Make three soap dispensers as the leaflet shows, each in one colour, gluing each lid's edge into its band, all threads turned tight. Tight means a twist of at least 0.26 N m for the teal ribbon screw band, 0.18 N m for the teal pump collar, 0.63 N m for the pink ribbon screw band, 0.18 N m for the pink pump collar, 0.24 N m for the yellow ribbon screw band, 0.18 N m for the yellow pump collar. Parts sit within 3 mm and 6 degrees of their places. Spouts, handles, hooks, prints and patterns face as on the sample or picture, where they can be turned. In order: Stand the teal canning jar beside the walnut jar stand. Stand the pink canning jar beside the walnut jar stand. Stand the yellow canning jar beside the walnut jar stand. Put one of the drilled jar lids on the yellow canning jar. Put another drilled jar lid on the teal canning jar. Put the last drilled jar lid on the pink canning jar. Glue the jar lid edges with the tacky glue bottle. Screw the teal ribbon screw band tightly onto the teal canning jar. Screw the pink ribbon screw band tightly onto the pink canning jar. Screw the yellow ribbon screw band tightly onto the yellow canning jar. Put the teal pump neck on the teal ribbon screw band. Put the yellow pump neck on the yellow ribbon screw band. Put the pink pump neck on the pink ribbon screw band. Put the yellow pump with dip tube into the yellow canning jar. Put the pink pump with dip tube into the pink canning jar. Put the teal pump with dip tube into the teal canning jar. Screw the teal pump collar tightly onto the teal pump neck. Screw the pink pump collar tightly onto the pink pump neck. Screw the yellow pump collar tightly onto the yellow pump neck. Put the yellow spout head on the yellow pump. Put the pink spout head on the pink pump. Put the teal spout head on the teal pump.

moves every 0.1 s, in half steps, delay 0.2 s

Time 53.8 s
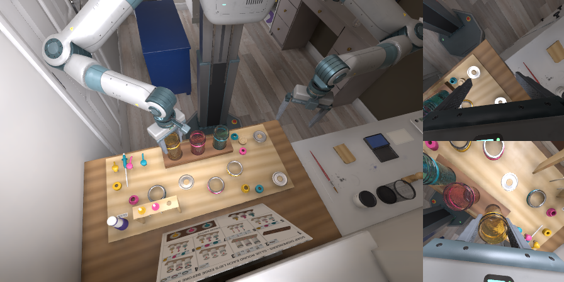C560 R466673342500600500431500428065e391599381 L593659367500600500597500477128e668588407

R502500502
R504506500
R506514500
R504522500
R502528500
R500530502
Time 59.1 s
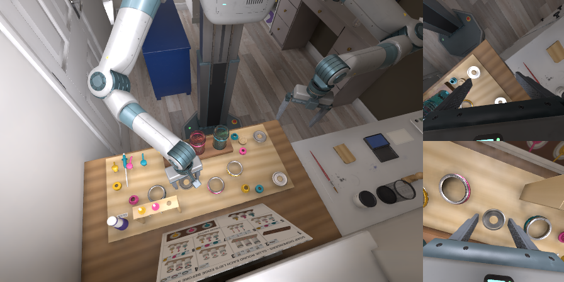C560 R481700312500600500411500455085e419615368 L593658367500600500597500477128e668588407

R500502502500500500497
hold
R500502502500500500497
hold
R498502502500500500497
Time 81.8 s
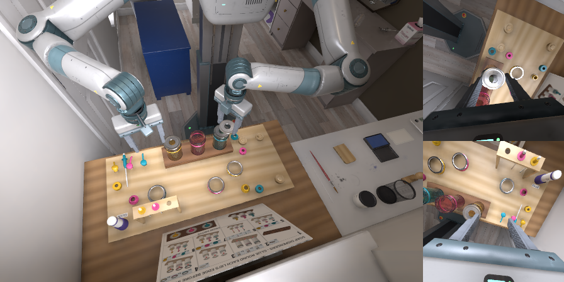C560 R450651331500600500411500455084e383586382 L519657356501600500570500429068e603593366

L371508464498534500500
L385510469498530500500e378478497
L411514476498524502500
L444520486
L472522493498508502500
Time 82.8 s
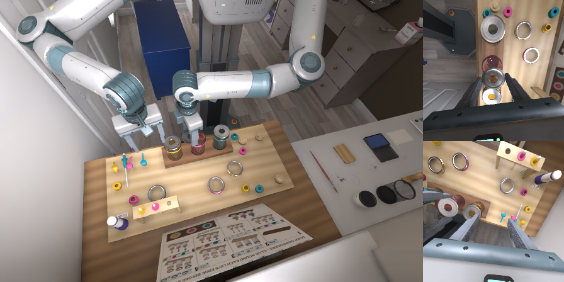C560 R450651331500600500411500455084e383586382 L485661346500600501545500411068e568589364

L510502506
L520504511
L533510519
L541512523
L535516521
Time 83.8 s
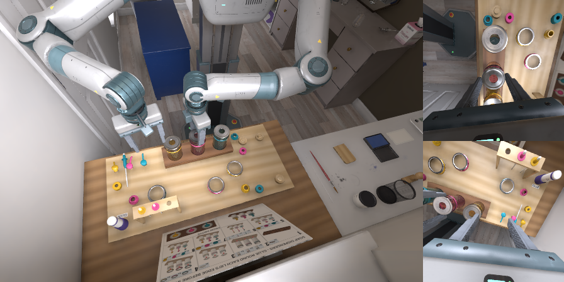C560 R450651331500600500411500455084e383586382 L491665350500600500545500411068e575593364

L502502504
hold
hold
hold
L502500504
hold
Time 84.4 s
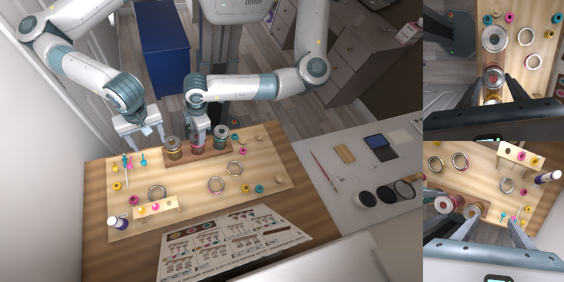C560 R450651331500600500411500455084e383586382 L491666349500600500545500411068e575593365

hold
R498500492500494500497 L502500504500500500517
R491504478500486500500 L502498506
R479510453500472500497 L504488506
R468516429500458500500 L510476508
R457522405498446500497 L533474519
R451526389498436500500 L557480534
R449528379498430500497 L585488552
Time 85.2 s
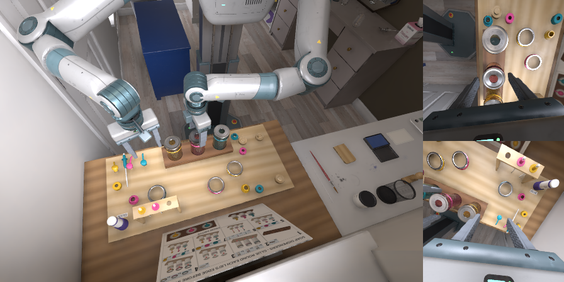C560 R447653324500600501417501445078e384586381 L492665350500600500545500411085e575593364

R447528377498428500500 L608492563e608508507
R447528375498428502497 L620496571e618508513
R445528375496428502500 L624498577502500500500e621508519
R444528376496428502497 L624500579e621508525
R443528376496428502500 L624500577
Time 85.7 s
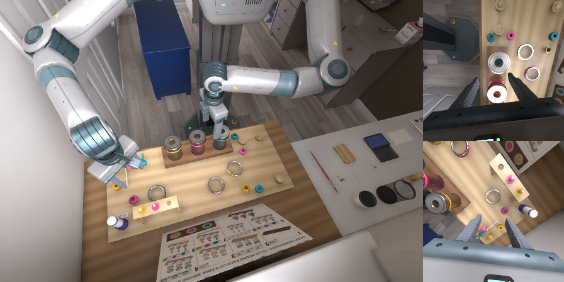C560 R437659301501600501450502413069e391587372 L507662359500600499545499411085e593594365

R447528383496432502497 L626504577
R453524393498438502500 L626510576
R464518419498452502497 L620514575
R474510445498466502500 L610516567
R485504470496482502497 L586516554
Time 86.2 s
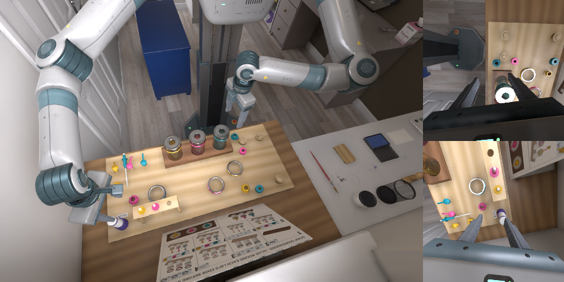C560 R426665276501600501496501400063e405587359 L532663373500600499545500411085e617596371

L561512540
R498498498498498502497 L533508525
hold
R502498502500500500497
hold
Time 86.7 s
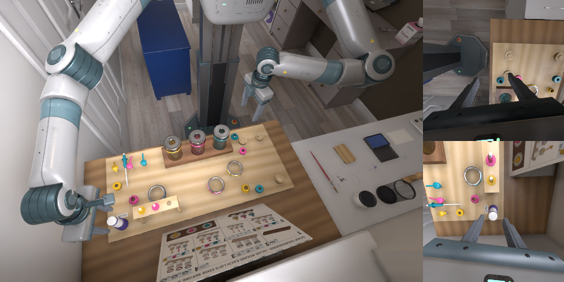C560 R423667269500600500511500401054e413586353 L548666383500600500545500411085e633597380

R502496504498500500497
R502496504
hold
R502498504500500500500 L502498502
R502498504 L502498502
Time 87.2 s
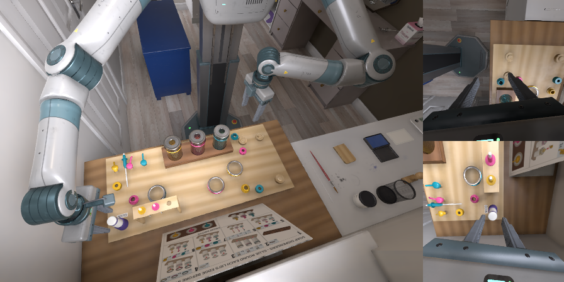C560 R423667269500600500511500401048e413586353 L549666384500600500545500411085e634597380

hold
R502502504500500500497
R502510504500500500497
R502528506
R504550508
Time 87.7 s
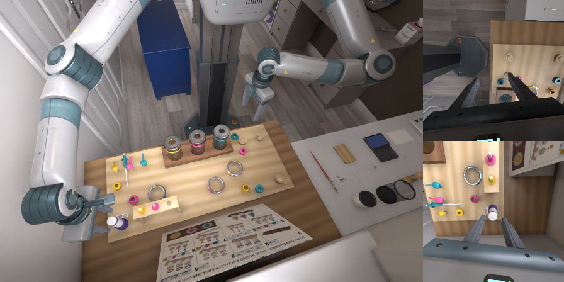C560 R423667269500600500511500401047e413586353 L549666384500600500545500411085e634597380

R504564508
R504564506
R504550504
R502538504
R502524504
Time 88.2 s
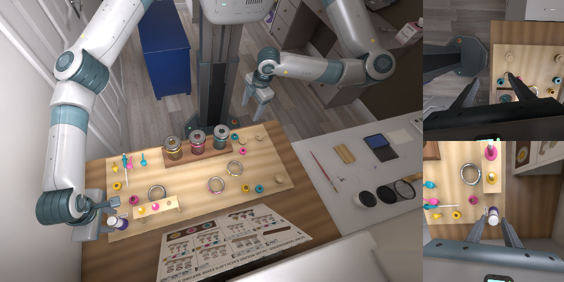C560 R423677269500600500511500401045e416590353 L549666384500600500545500411085e634597380

hold
hold
hold
hold
hold
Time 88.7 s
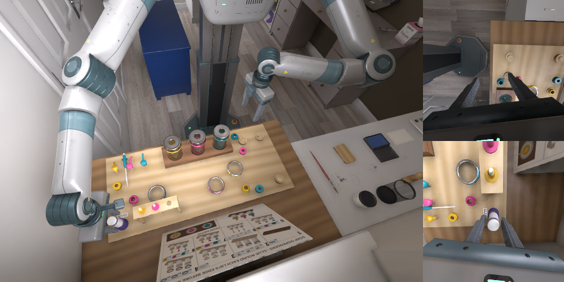C560 R423682269500600500511500401045e419593352 L549666384500600500545500411085e634597380

hold
R504494506
hold
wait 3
R502496504500500500497
hold
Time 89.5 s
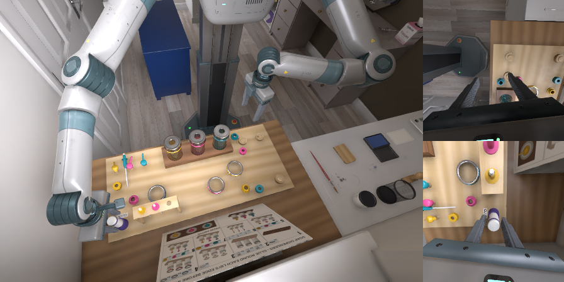C560 R423682270500600500511500401045e419593353 L549666384500600500545500411085e634597380

R502496504500500500497
hold
R502496504500500500497
hold
R502496502500500500497
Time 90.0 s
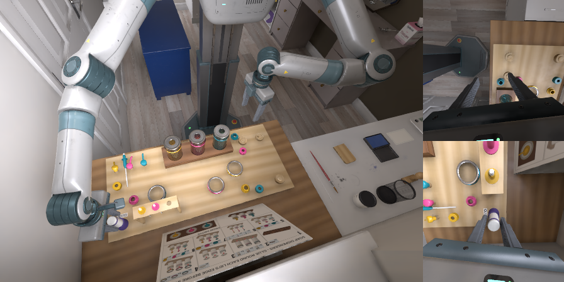C560 R423682270500600500511500401036e419593353 L549666384500600500545500411085e634597380

hold
R502496504498500500497
hold
R500496504500500500497
hold
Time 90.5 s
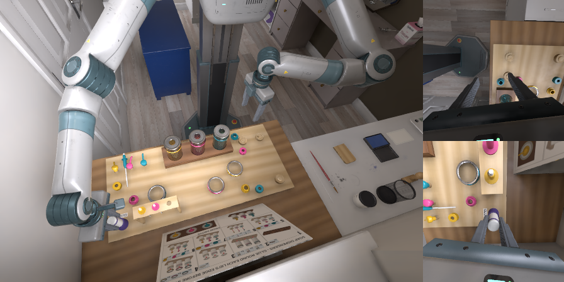C560 R423682270500600500511500401030e419593352 L549666384500600500545500411085e634597380

hold
R502496504
hold
hold
hold
hold
